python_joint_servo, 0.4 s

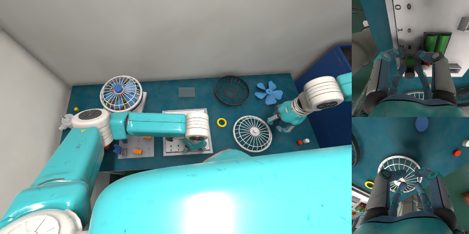R joints 74 73 -108 134 63 -58 -96, 282 -296 99, -1 0 -100, -100 1 1, 28, tips 0 -21 123, 21 0 123, 0 21 123, -21 0 123. L joints 49 20 -81 113 50 -91 -39, 249 35 43, -1 -3 -100, 75 66 -2, 36, tips 0 27 124, 28 0 125, 0 -23 123, -23 0 123. Torso joints 517. Base. Camera 110 109 694, 38 -3 -93, -12 -99 -2
right.servo_j([1.291, 1.272, -1.885, 2.341, 1.102, -1.005, -1.684])
right.gripper.move(0.028)
right.move_thumb(0.000, -0.021, 0.123)
right.move_index(0.021, 0.000, 0.123)
right.move_middle(0.000, 0.021, 0.123)
right.move_ring(-0.021, 0.000, 0.123)
left.servo_j([0.863, 0.355, -1.420, 1.972, 0.868, -1.581, -0.678])
left.gripper.move(0.036)
left.move_thumb(0.000, 0.027, 0.124)
left.move_index(0.028, 0.000, 0.125)
left.move_middle(0.000, -0.023, 0.123)
left.move_ring(-0.023, 0.000, 0.123)
torso.move(0.517)
base.move(0.000, 0.000, 0.000)

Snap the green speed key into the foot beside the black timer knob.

right.gripper.move(0.029)
left.servo_j([0.879, 0.351, -1.404, 1.990, 0.894, -1.610, -0.665])
left.gripper.move(0.021)
left.move_thumb(0.000, 0.017, 0.123)
left.move_index(0.017, 0.000, 0.123)
left.move_middle(0.000, -0.016, 0.123)
left.move_ring(-0.018, 0.000, 0.123)
